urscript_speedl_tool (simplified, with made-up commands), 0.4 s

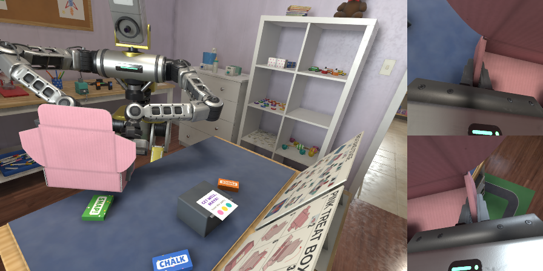R -414 417 557, 0 82 -58, -100 0 -1, 9. L -204 418 558, 1 82 -57, -100 0 -1, 9. Base. Camera 494, 4 41 91, 99 -11 0

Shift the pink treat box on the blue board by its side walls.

right: speedl(in_tool([0.001, -0.002, 0.001, 0.00, 0.00, 0.00]), a=5)
right: rq_move(238)
left: speedl(in_tool([0.000, -0.001, 0.000, 0.00, 0.00, 0.00]), a=5)
left: rq_move(238)
set_base([-0.001, 0.000, 0.477])
